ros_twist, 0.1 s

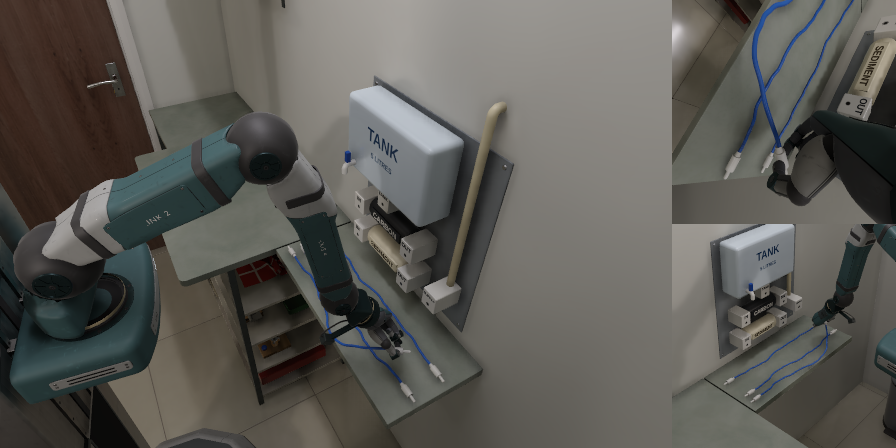R 605 -98 932, 41 -65 -64, 50 74 -44, 4, tips 19 31 108, 19 56 109, 7 45 63. Camera 287 -561 1775, 26 71 -65, 94 -34 0

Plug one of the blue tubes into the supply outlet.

twist: {linear: {x: 0.100, y: 0.099, z: 0.094}, angular: {x: -0.58, y: 0.48, z: 1.07}}
gripper: {position: 0.000}
thumb: {thumb_x: 0.002, thumb_y: 0.025, thumb_z: -0.020}
index: {index_x: 0.005, index_y: -0.020, index_z: -0.020}
middle: {middle_x: 0.000, middle_y: 0.000, middle_z: 0.000}
